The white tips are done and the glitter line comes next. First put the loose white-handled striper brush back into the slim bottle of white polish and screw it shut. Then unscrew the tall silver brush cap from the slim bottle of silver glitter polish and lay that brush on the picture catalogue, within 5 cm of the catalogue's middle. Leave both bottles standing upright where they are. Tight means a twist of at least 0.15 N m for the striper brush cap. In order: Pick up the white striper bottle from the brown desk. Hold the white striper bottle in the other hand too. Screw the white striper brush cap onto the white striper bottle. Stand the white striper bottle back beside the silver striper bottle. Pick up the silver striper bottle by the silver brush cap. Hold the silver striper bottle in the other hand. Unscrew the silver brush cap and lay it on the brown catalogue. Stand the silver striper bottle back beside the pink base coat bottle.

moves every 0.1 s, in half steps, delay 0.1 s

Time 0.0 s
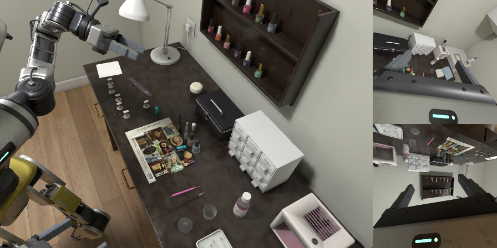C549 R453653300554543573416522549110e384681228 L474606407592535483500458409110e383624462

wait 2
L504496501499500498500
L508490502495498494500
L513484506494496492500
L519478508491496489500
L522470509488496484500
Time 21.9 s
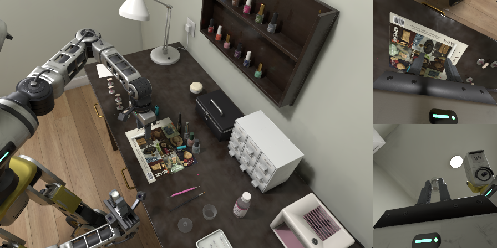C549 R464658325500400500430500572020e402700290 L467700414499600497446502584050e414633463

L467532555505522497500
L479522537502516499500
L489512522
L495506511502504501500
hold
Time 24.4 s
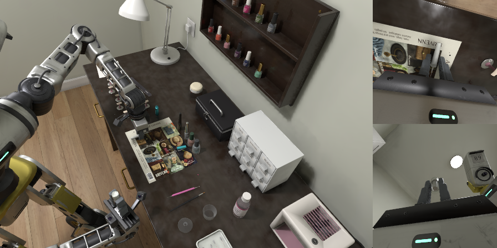C549 R464658325500400500430500572020e402700290 L462721423500600500455500589013e412632463

hold
L500498500
L500486500e491504503
L500472500
L500456500
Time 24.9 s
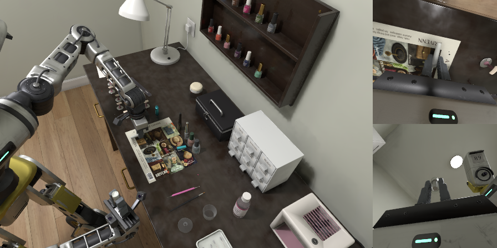C549 R464658325500400500430500572020e402699290 L462718423500600500455500589013e410632463

L501444498
L500428492497498503500
L500420479492496506500
L498424458485494514500
L498432437479492521500
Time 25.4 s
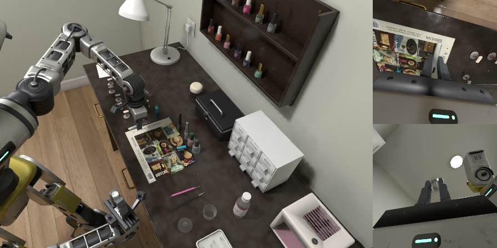C549 R464658325500400500430500572020e402699290 L462701420497600496453502588013e406631464

L499442427474488524500
L497448424474488524500
L497446424474488524500
L499444425472488525500
L499440425472488525500
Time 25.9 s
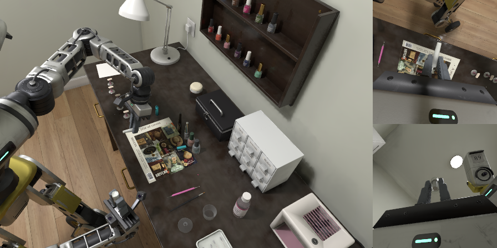C549 R464658325500400500430500572020e402699290 L461684399476592470442511580013e419634461

L499436425474488524500
L499434425474488524500
L499434425472488523500
L501432425472488523500
L501430425474488524500
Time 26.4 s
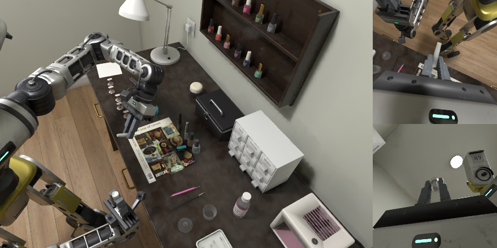C549 R464658325500400500430500572020e402699290 L461666378462575446430515570013e430635457

L501430425474488524500
L501430427472488523500
L503428428472488523500
L503428428472488523500e533498481
L503430428472488523500e531496480
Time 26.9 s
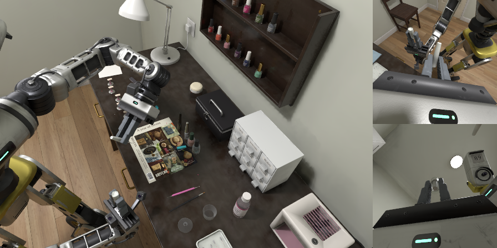C549 R464658325500400500430500572020e402699290 L461646358455550426420514558013e440636452

L503434428474488524500
L504440428474488524500
L504448428472488523500
L504464430472488523500
L506478431474488524500
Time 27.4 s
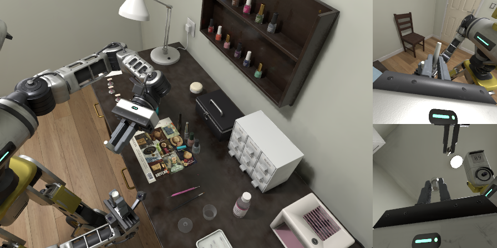C549 R464658325500400500430500572020e402700290 L462632339456520413412508547013e447638445

L506486431474488524500
L505492435475488522500
L503506453480490517500e513524483
L502518471488494511500
L502518486494498505500
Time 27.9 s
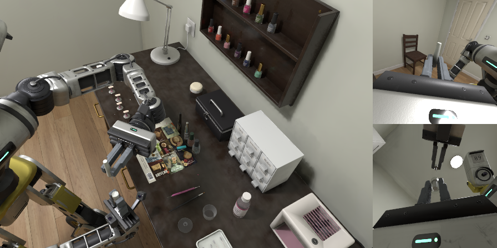C549 R464658325500400500430500572020e402700290 L463631325462497408408501538013e452644440

L500510494498498501500
L501504498
L500502500500500500500
hold
hold
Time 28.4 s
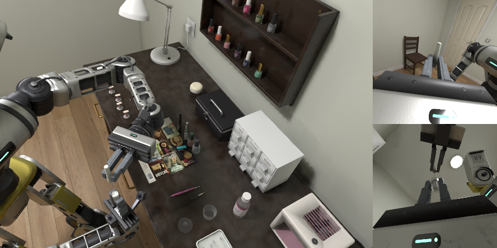C549 R464658325500400500430500572020e402700290 L463633324463495407407500537013e453646439

hold
hold
hold
L498508499499500502500
L498518499
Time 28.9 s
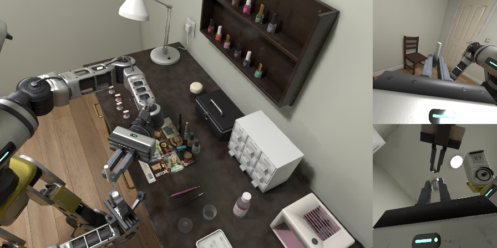C549 R464658325500400500430500572020e402700290 L463634324463494407407500537013e453646439

L498522499
L500520500502500501500
L500522500
L500528500
L500532500
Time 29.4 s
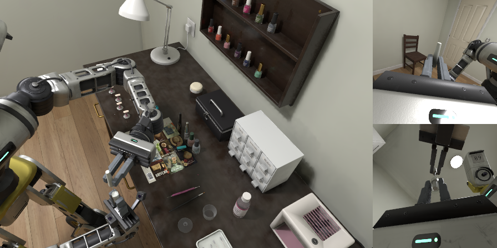C549 R464658325500400500430500572020e402700290 L463639324463495407407499537013e452648439

L500534500
L500532500
L500524500
L500512500
L500504500
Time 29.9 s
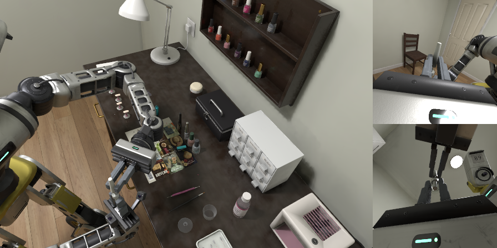C549 R464658325500400500430500572020e402700290 L463647324463495407407499537013e451652439

hold
hold
hold
L500502500
L501504498
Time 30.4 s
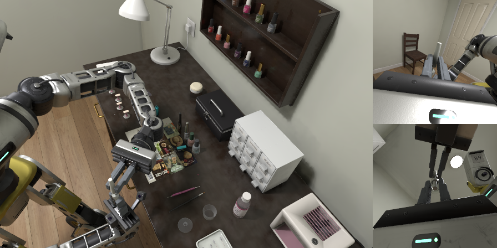C549 R464658325500400500430500572020e402700290 L463647324463495407407499537013e451652439

L501508498
L500510500
L499508502
L500506500
L500504500
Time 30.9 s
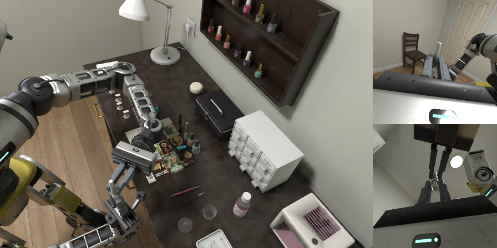C549 R464658325500400500430500572020e402700290 L463649324463495407407499537013e451653439

hold
hold
hold
hold
hold
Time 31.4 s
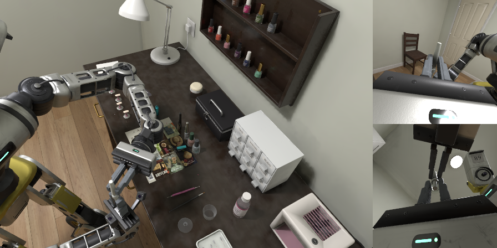C549 R464658325500400500430500572020e402700290 L463649323463495407407499537013e451653439

hold
R500498500500458500500 L500500500500502500500
R500498500500414500500 L500500500500506500500
R500498500500398500500e519490472 L500502500500506500500
R500498500500396500500 L500502500500506500500
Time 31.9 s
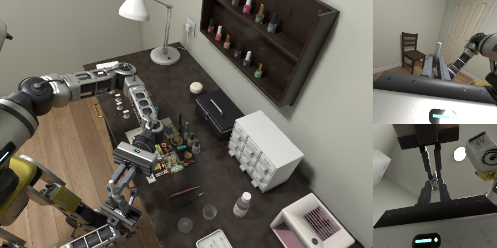C549 R464658325500400500404500530020e404699287 L463649324460494408408499540013e452653438

R498498499500396500500 L500500500500506500500
R498498499500396500500 L500500500500506500500
R500498500501396498500e521484477 L500500500500506500500
R500498500501396498500 L500500500500506500500
R500498500500398500500 L500502500500506500500
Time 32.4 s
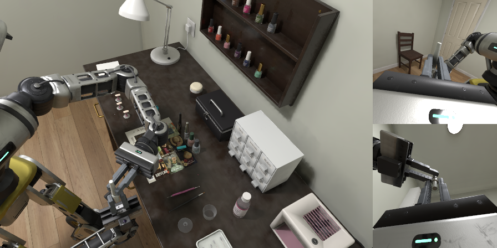C549 R464658325500400499421500438020e409695281 L463649324455494411411499545013e453654436

R498498499500398500500 L498502499500506500500
R498498499501396498500e522482483 L498500499500506500500
R500498500499396498500 L500500500500506500500
R500500500499396498500 L500500500500506500500
R500500500500396500500 L500502500502506501500
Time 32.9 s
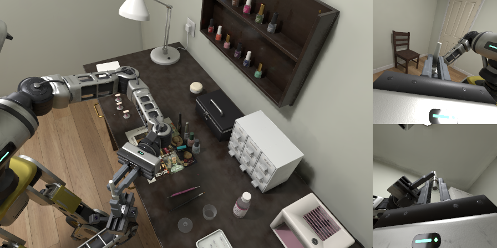C549 R463658325500400500506500400020e413692277 L463649324450494414414499550013e455654434

R500498500500396500500 L500500500502506501500
R500498500501396498500 L500500500500504500500
R500498500499398498500e505496497 L500500500500506500500
R500498500498398499500 L500500500500506500500e506496493
R500500500500396500500e500500500 L500500500500506500500e506494493
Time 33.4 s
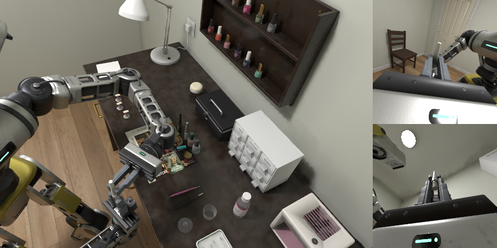C549 R464658325501400500585500447020e416690276 L463649324445495417417499555013e456654432

R500500500501396498500 L500500500500506500500
R500500500500396500500e497504503 L500500500500506500500
R500498500500396500500 L500500500500506500500
R500500500500396500500e499502502 L498500499500506500500
R500500500501396498500 L500500500500506500500
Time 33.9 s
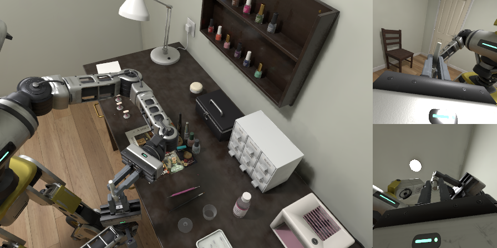C549 R464658325500400500595500531020e416690276 L463649324441495420419499559013e458653430

R500500500500396500500e499502504 L500500500500506500500
R500498500500396500500 L500500500500506500500
R500500500500396500500e499502502 L500500500500506500500
R500500500500396500500 L500500500500506500500
R499500502500396500500e499502502 L499500502500506500500
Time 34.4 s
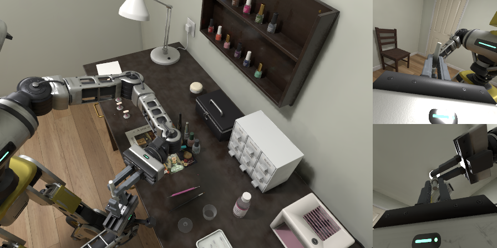C549 R464658325500400500520500598020e416689276 L462649324436494423423498564013e460654427

R500500500500398500500 L500500500500506500500
R500500500500410500500 L500500500500506500500
R500500500500424500500 L500500500501506498500
R499500502500438500500 L499500502501508498500
R500500500500452500500 L499500502500508500500
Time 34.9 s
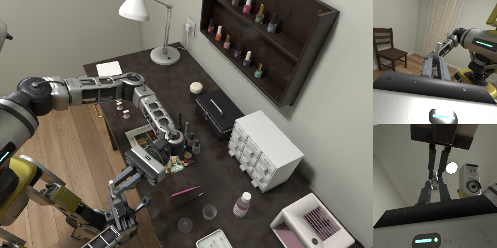C549 R464658325500400500446500584020e417688275 L463649324432495427427499568014e461654425

R500500500500472500500
hold
hold
hold
hold
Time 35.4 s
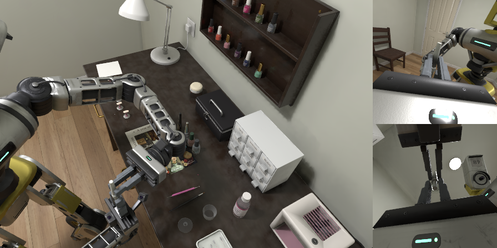C549 R464658325500400500437500578019e418687275 L463649324431495428428499569014e461654424

hold
hold
L498500499
hold
hold
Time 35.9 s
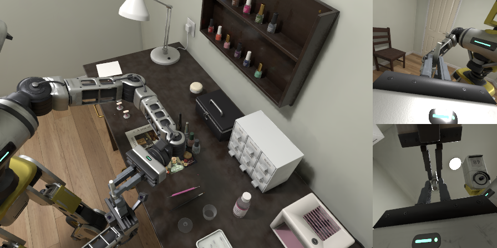C549 R464658325500400500437500578019e418687275 L463649324431495428428499569014e461654424

hold
hold
hold
hold
hold
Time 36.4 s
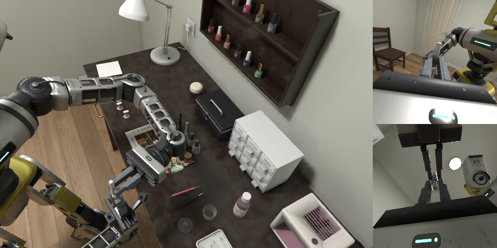C549 R464658325500400500437500578019e418687275 L463649324431495428428499569014e461654424

hold
hold
hold
hold
hold
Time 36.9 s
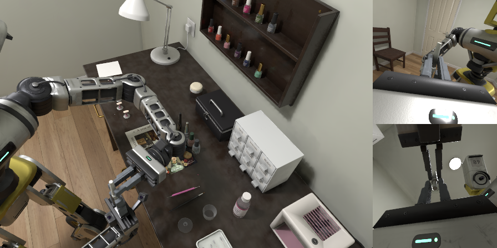C549 R464658325500400500437500578019e418687275 L463649324431495428428499569014e461654424

hold
hold
hold
L498500499500502500515
hold
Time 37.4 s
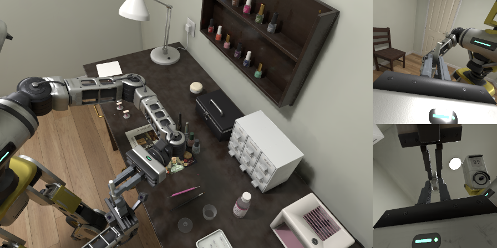C549 R464658325500400500437500578019e418687275 L463649324431495428428499569014e461654424

hold
hold
hold
L502498501506496495500
L502498499512492489500
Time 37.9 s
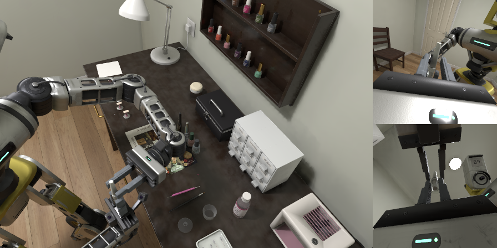C549 R464658325500400500437500577019e418687275 L462649324431497427427499569029e461653424

L501498498518488482500
L501498498521486479500
L500496500525484478500
L500498500527484481500
L501498498527484481500
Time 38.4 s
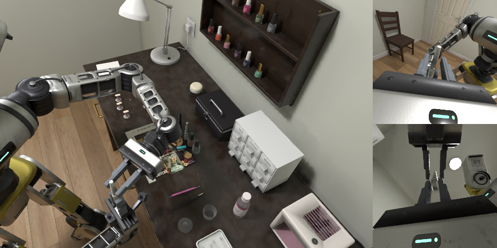C549 R464658325500400500437500577019e418687275 L462649323443523421419499559029e460644430

L502498499527486481500
L502496501528484481500
L500498500528484483500e496448505
L500496500528486483500
L500496500529486486500
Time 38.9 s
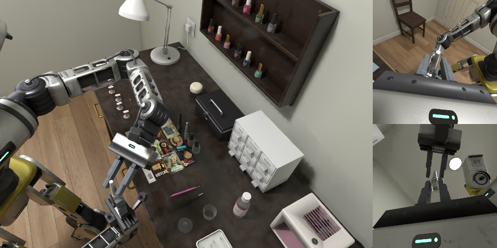C549 R464658325500400500437500577019e418687275 L463648323460552424412500547029e459631431

L500498500531486486500
L500498500531486486500
L502498501531484488500
L502496501529484488500
L500496500526486489500
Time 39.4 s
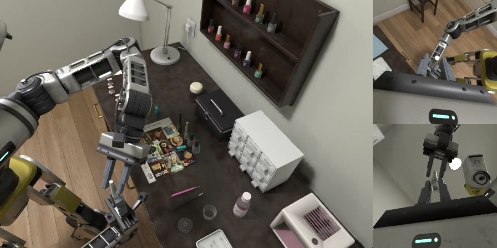C549 R464658325500400500437500577019e418687275 L463647323478575438406500534029e460619427

L500498500521490492500
L500500500513494498500
L500500500504498499500
hold
hold
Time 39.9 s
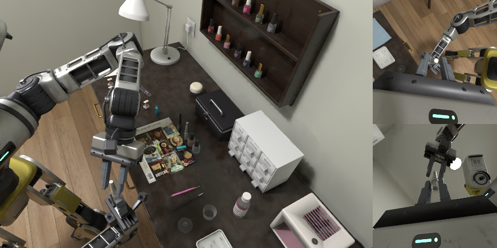C549 R464658325500400500437500577019e418687275 L463647323484582445404500529029e461614424

L500498500500500500471
hold
L500500500
hold
hold
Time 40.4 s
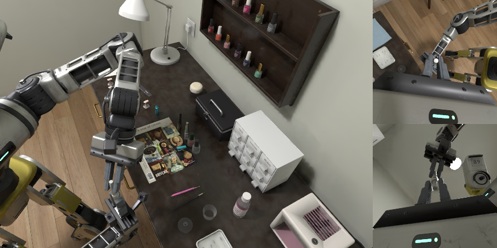C549 R464658325500400500437500577019e418687275 L463647323484582445404500529011e461614424

hold
R500498500500500500531
hold
hold
hold
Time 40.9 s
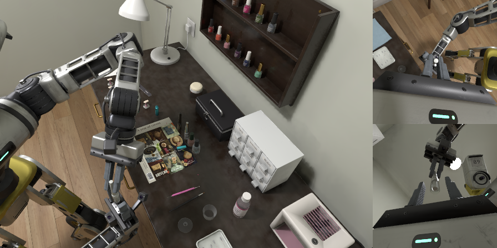C549 R464657325500400500437500577050e418687275 L463647323484582445404500529011e461614424

hold
hold
L500488500
L500474500
L500458500
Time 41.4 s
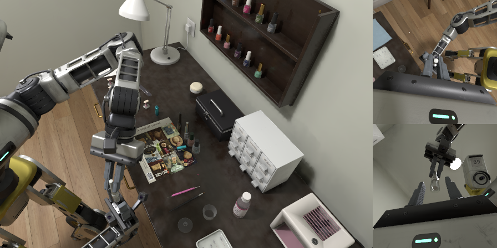C549 R464657325500400500437500577050e418687275 L463644323484582445404500529011e460613423

L503446503e493476496
L517440513500492500500e487472502
L534444527500484500500
L558466542500474500500
L575490556500468500500
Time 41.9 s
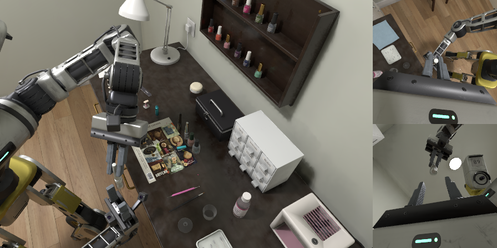C549 R464657325500400500437500577050e418687275 L470631329490582444402500518011e457609426

L581506564500464500500
L579510565500462500500
L572520567500462500500
L569530570500464500500
L564538571500464500500e474522540
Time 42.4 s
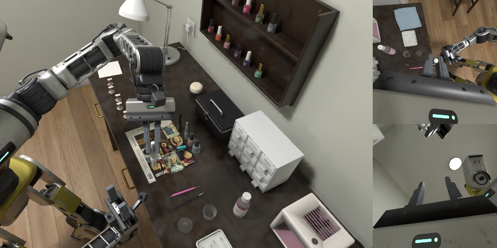C549 R464657325500400500437500577050e418687275 L491635346509582443401500484011e452615437

L562540573500464500500e472520538
L557540575501464498500e473524536
L554542579502462501500e474524532
L549544581502462501500e469522533
L545542582500464500500
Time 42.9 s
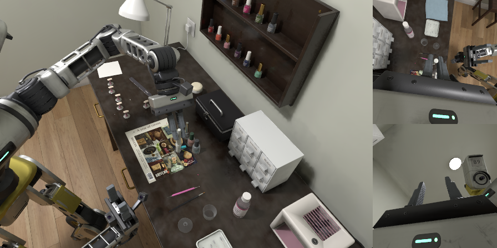C549 R464658325500400500437500577050e418687275 L506646367528582450412500452011e444621446

L540542585500464500500
L539542587500462500500
L534540589501462498500
L527538591501464498500
L523538592500464500500
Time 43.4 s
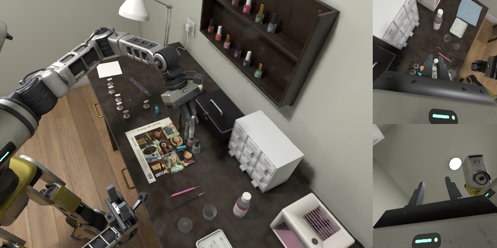C549 R464657325500400500437500577050e418687275 L516657391543582462434500425011e435628454

L522538594502464501500
L519536597502464501500
L512532600500462500500
L505532602500462500500
L504534601500464500500
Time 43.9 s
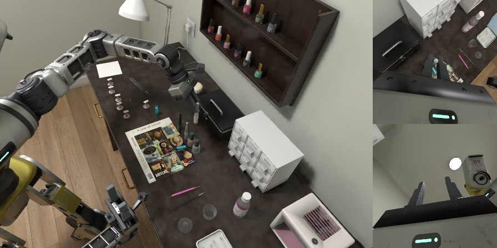C549 R464657325500400500437500577050e418687275 L520667417553582479463500407011e426634459

L501546594500468500500
L501560580500472500500
L500580548502482501500
L501592519
L499590504
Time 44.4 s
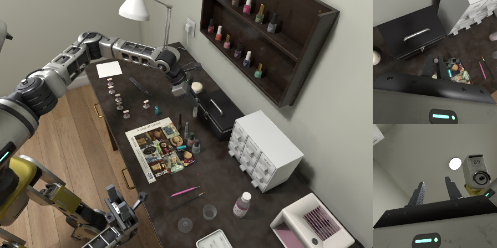C549 R464657325500400500437500577050e418687275 L521685434556582490483500402011e421636461

L500580500
L501564498
L499550498
L498536499
L500524500
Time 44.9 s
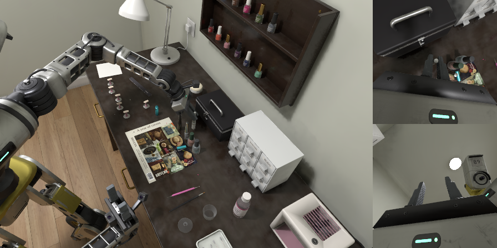C549 R464657325500400500437500577050e418687275 L520702434556582490482500402011e423637460

L500514500
hold
hold
L500502500500500500515
hold
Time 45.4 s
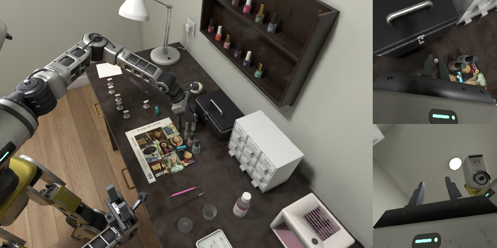C549 R464657325500400500437500577050e418687275 L520703434557582490482501402015e424637460

L500502500
hold
L500498500
L498484499
L496466501
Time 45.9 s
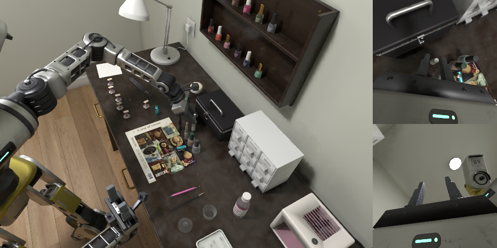C549 R464657325500400500437500577050e418687275 L520703434557582490482501402026e424637460

L492452500
L487444496499498498500
L472444481498494491500
L454450466498490485500
L443460454497488480500
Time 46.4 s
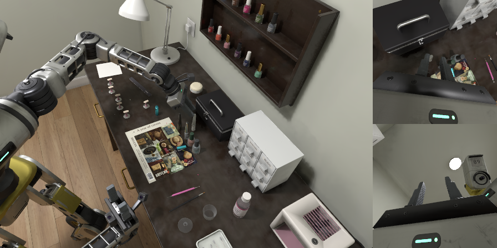C549 R464658325500400500437500577050e418687275 L515690431560579492485500401026e417637462

L443472452497488480500
L460500467498492487500
L480524484498496493500
L493528494
L499516498
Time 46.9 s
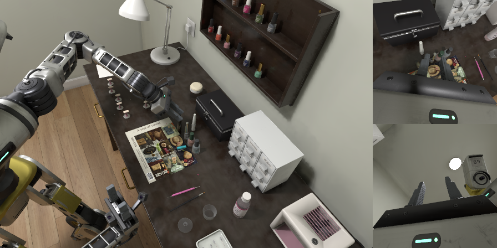C549 R464657325500400500437500577050e418687275 L505688423571571495493500400026e406638464

L501508498
L500504500
hold
hold
hold
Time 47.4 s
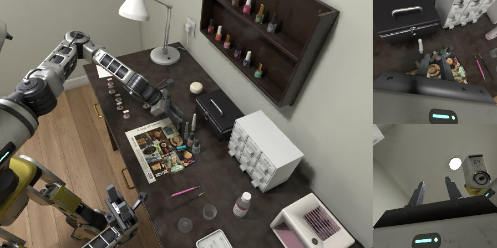C549 R464657325500400500437500577050e418687275 L505690423570571495493500400026e406638464

hold
hold
L508520500
L516538501
L519544499
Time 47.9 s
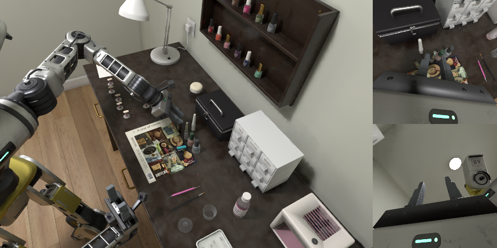C549 R464657325500400500437500577050e418687275 L507694423570571495493500400026e409638464

L520538497
L517532499
L515524500
L513518500
L511516499
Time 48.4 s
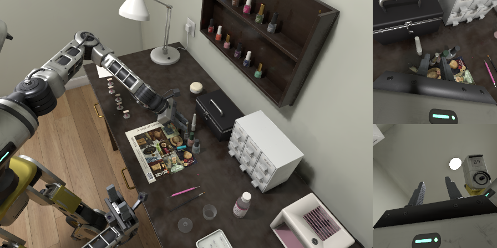C549 R464657325500400500437500577050e418687275 L511701422570571495493500400026e416638462

L508510500
hold
hold
hold
L500500500500500500474
